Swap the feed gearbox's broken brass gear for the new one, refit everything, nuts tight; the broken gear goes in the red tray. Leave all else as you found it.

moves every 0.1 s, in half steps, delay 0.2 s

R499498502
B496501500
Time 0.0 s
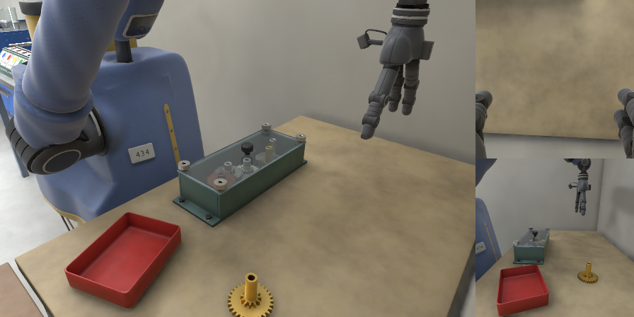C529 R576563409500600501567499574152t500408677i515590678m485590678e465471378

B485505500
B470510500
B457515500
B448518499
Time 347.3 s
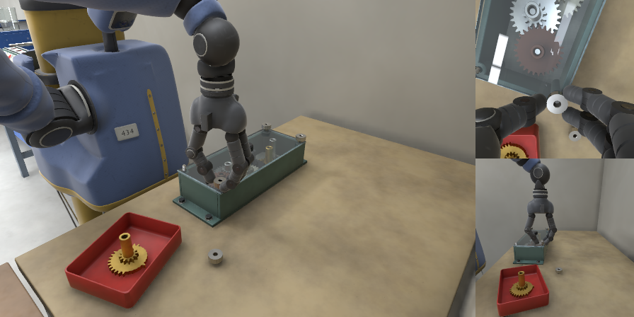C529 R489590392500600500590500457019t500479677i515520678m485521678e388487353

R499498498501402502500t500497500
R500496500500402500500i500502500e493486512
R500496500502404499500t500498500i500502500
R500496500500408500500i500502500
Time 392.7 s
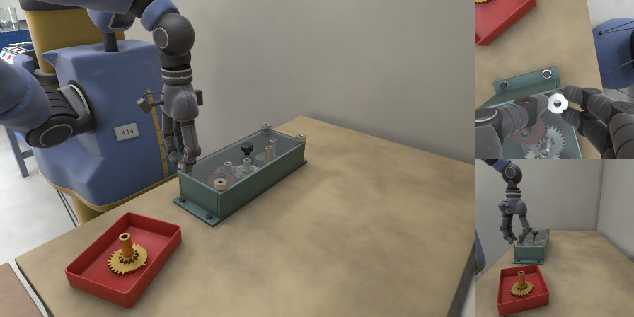C529 R469590411500600500459500591017t500480677i515520678m485519677e374483355

R497498503500598500500
R497498505500596500500e498508492
R499498504500598500500
R499498504498598499500e500508492
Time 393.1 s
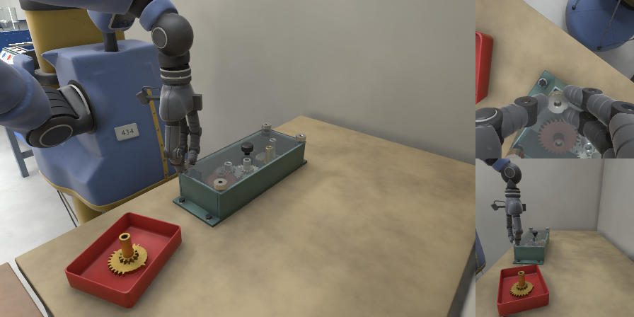C529 R468590410500600500528500596017t500481677i515520678m485520678e374484354

R499498504498598499500
R500498506500596500500e500508494
R500498506500596500500
R502498506500598500500e500508494
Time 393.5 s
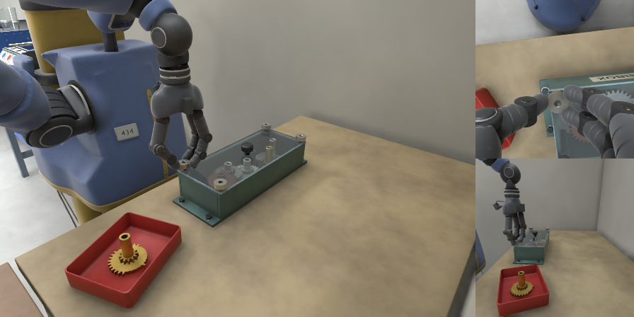C529 R468590411500600499584500554017t500480677i515520678m485519677e375485353

R502498506499598498500
R501498504499572498500t500505498i500496499m500496499
Rt500501500i500501500m500501500
R501498502500480500500t500499500i500502500m500502500e496498501
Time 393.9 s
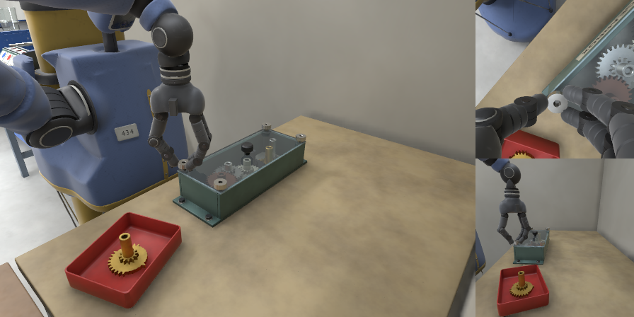C529 R468590411500600500599500487017t500480677i515519677m485519677e376487352

R501496502500434500500t500498500i500503500m500503500
R500496500500408500500t500497500i500504500m500504500e490496503
R499498498501400502500t500495499m500505500
R500496500501400502500t500495499m500503500e493496504
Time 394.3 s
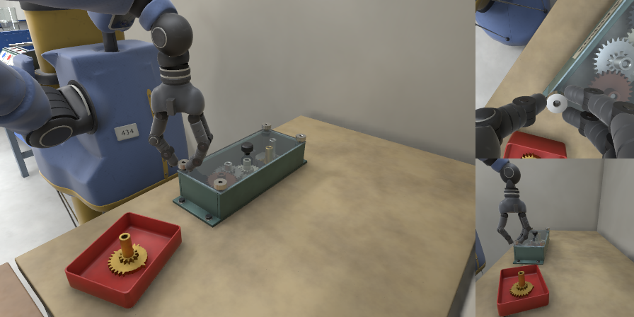C529 R468590412500600500600500494021t500478677i515522678m485521678e376486352

R502498501500400500500t500497499
R501498502500400500500t500499500i500501500e492496502
R501498502500400500500
R502498501500402500500e495496503
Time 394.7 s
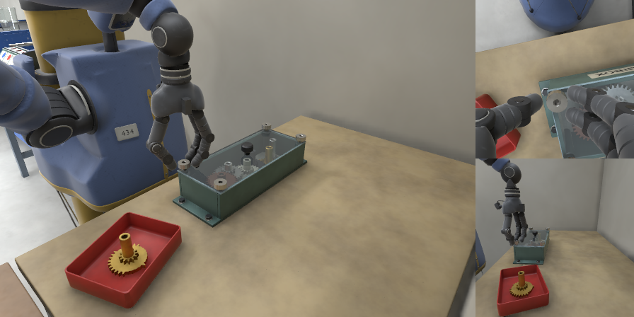C529 R468590411500600500579500562030t500473676i515525678m485525678e375485353

R502498501500400500500
R502496501500400500500e495494505
R503498503500400500500
R503498503500400500500e496494507
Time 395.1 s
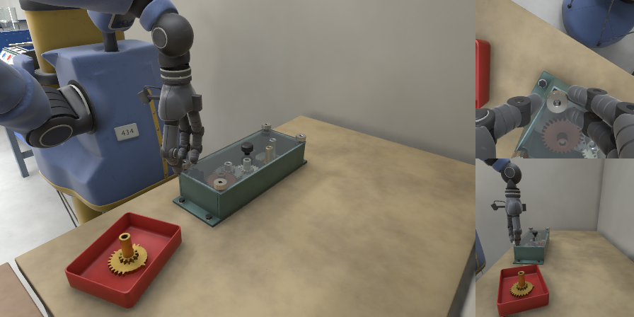C529 R468590411500600500518500598030t500473676i515525678m485525678e374484354

R501500504500400500500
R501496504500402500500
R501496504500400500500e500496506
R501498504500400500500
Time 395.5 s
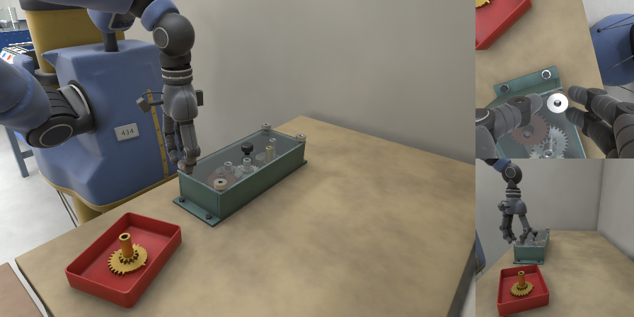C529 R469590411500600501449500586030t500473676i515525678m485525678e374483356

R502498506500400500500e498494507
R502498506500400500500
R502498506500402500500e496492507
R499498504500402500500
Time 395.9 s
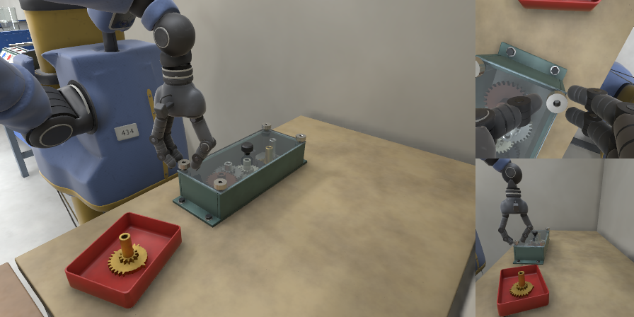C529 R469590411500600501405500530030t500473676i515525678m485525678e374481357

R499498504500400500500e493494506
R499498504500400500500
R499498504500400500500e493494506
R497496505500400500500
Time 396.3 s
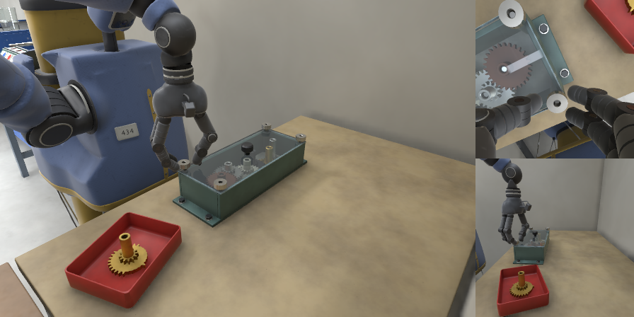C529 R469590412500600500409500460030t500473676i515525678m485525678e373479359

R497496505500400500500e493496506
R497498503501402502500
R497500503501400502500t500503500i500496500m500497500e493496506
R499500502500400500500t500510500m500491500
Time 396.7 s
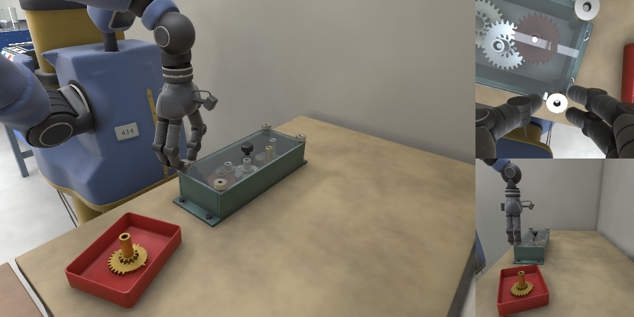C529 R469590412500600500450500413030t500473676i515525678m485525678e372478361

R499500502500402500500i500496500m500496500e491496504
R499498502500430500500t500504500i500496500m500496500
R499498502500468500500t500499500i500496500m500501500
Ri500499500
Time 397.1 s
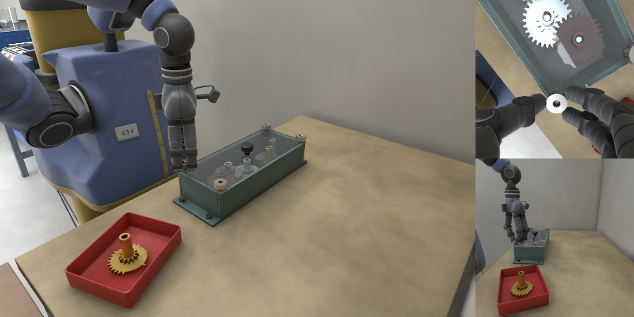C529 R468590412500600500520500402021t500478676i515522678m485521678e372477362

Rt500505498i500498499m500497499
Rt500510496i500496498m500494498
Rt500508498i500497499m500496499
R501498502500512500500t500508498m500495499
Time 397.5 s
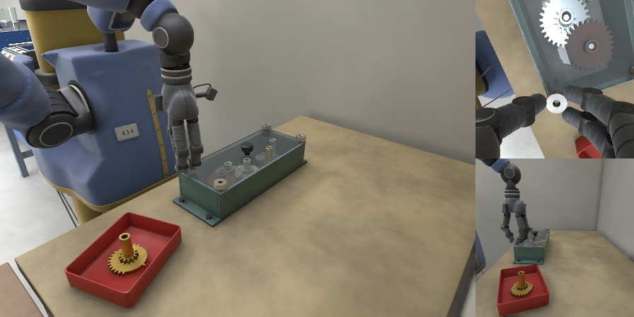C529 R468590412500600500542500409020t500478677i515520678m485521678e371476363

R502498501500548500500t500508498i500496499e500504494
R502498501500582500500t500509497i500495498m500494498
R502498501498598501500t500511496i500494498m500493498e504508491
R502498501498600501500t500512496i500493498
